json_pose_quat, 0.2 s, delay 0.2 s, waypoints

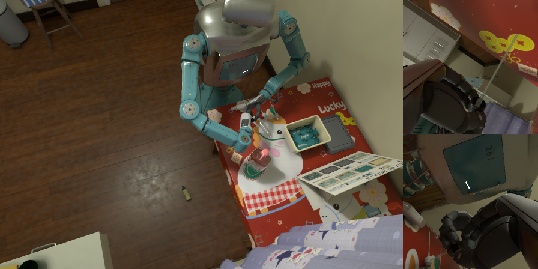R 438 -45 854, -21 57 -79, -87 26 41, 28, tips 15 26 125, 21 68 126, 4 68 126. L 428 -23 830, 87 -50 0, 45 78 43, 17, tips 15 -31 125, 21 -64 126, 4 -61 126. Base. Camera 879 -511 2061, -34 15 -93, 34 94 3
{"right": {"position": [0.438, -0.045, 0.854], "rotation": [0.077, -0.522, 0.790, 0.313], "gripper": 0.028, "thumb": [0.015, 0.026, 0.125], "index": [0.021, 0.068, 0.126], "middle": [0.004, 0.068, 0.126]}, "left": {"position": [0.428, -0.023, 0.830], "rotation": [0.706, 0.329, 0.626, -0.026], "gripper": 0.017, "thumb": [0.015, -0.031, 0.125], "index": [0.021, -0.064, 0.126], "middle": [0.004, -0.061, 0.126]}, "base": [0.000, 0.000, 0.000]}

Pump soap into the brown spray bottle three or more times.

{"right": {"position": [0.436, -0.040, 0.848], "rotation": [0.077, -0.522, 0.789, 0.313], "gripper": 0.027, "thumb": [0.015, 0.025, 0.125]}, "left": {"position": [0.428, -0.022, 0.829], "rotation": [0.702, 0.329, 0.631, -0.026], "gripper": 0.003, "thumb": [0.016, -0.043, 0.121], "index": [0.020, -0.056, 0.124], "middle": [0.004, -0.056, 0.123]}, "base": [0.000, 0.000, -0.001]}
